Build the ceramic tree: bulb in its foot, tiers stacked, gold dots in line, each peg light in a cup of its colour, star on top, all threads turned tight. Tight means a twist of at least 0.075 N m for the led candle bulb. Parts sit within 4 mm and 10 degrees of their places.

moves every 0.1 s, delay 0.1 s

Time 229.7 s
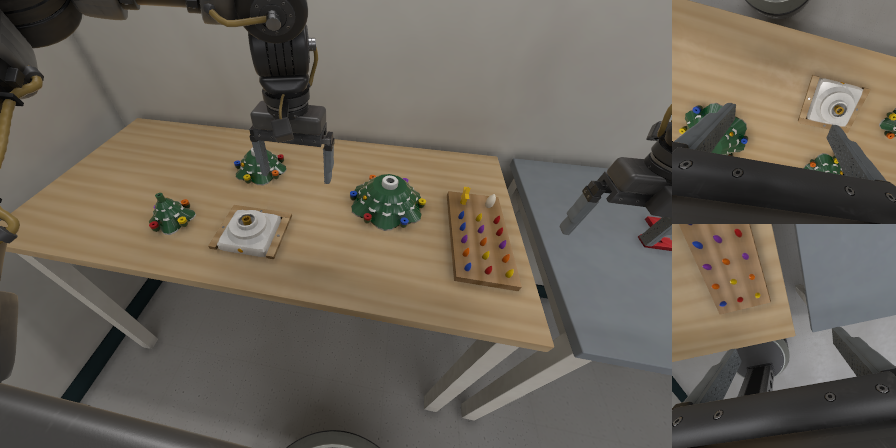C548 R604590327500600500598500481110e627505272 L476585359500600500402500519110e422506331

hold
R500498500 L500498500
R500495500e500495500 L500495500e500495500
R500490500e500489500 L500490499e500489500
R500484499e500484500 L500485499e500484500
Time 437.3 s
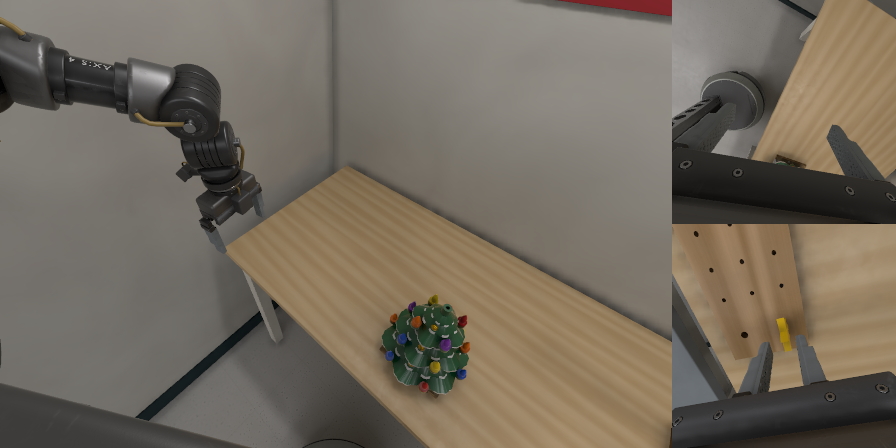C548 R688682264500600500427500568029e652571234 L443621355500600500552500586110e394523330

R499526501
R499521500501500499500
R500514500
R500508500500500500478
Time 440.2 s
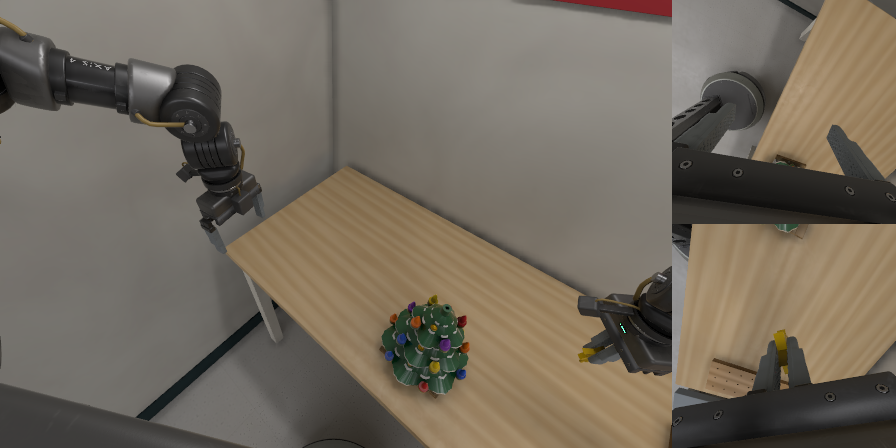C548 R607637299501600500517500599009e647549259 L443621355500600500552500586110e394524331

R446481520500519500500e470463554
R444480520500519500500e463468554
R444482520500519501500e460477549
R442483520500518501500e457482546
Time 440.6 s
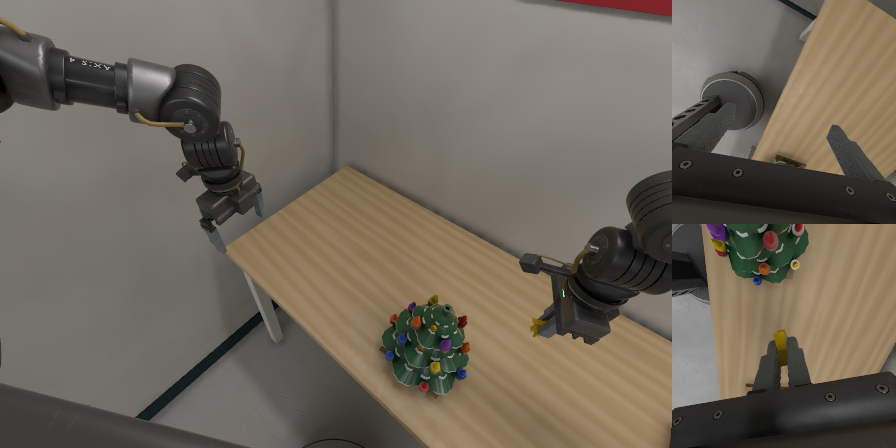C548 R584629307501600500544499590009e632535282 L443621355500600500552500586110e394523330

R442483520500518501500
R442484520500517501500
R445486518500514501500e450479532
R454489515500511500500e454479525
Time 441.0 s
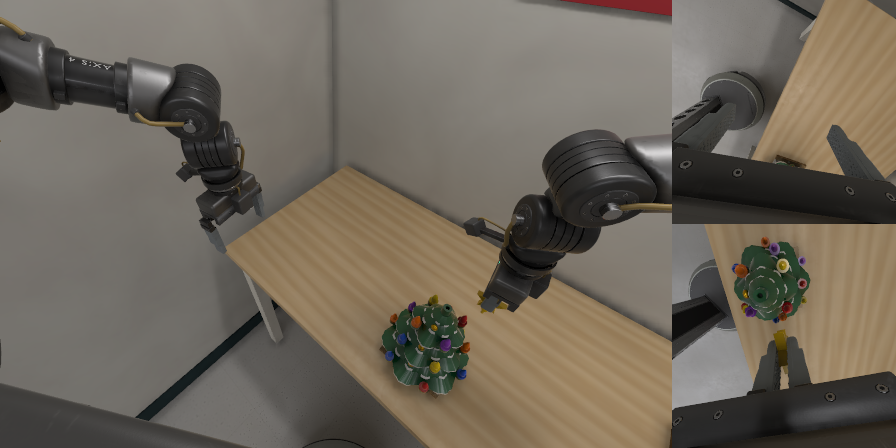C548 R559622316501600500564500577009e611528299 L443621355500600500552500586110e394523330

R466492511500508500500e469488516
R482497505500504501500
hold
hold
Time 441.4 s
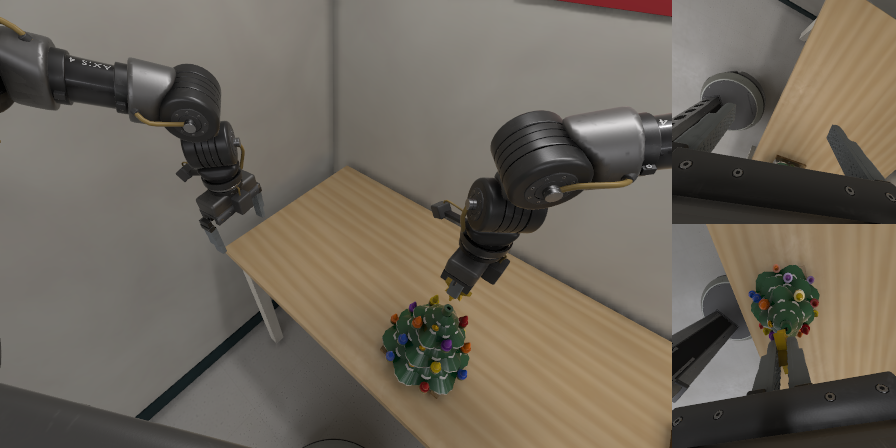C548 R550620319501600499569500572009e603525303 L443621355500600500552500586110e395523330

hold
hold
hold
hold
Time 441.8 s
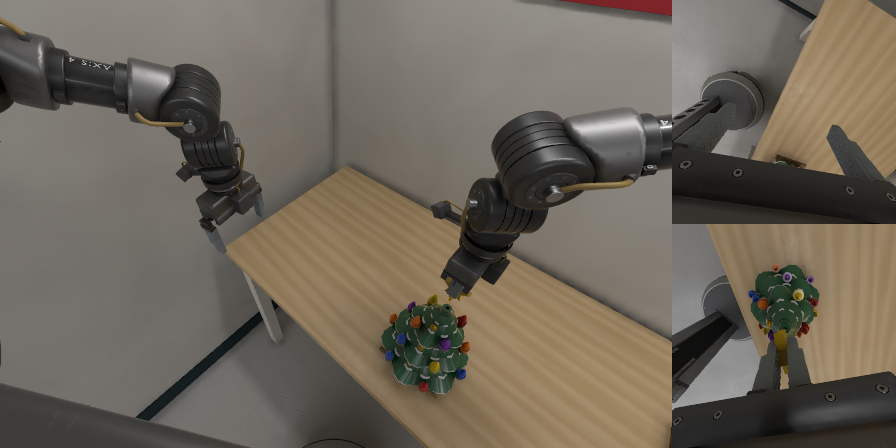C548 R550620319500600499569500572009e602525303 L443621355500600500552500586110e394523330

hold
R500500499
hold
hold
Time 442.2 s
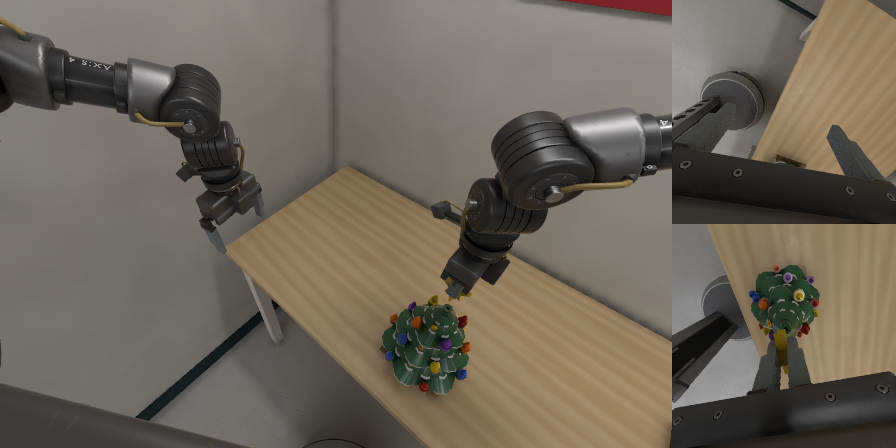C548 R549620319500600499569500572009e602525303 L443621355500600500552500586110e394523330

hold
R502508499501501500500
R504516498
R504517499
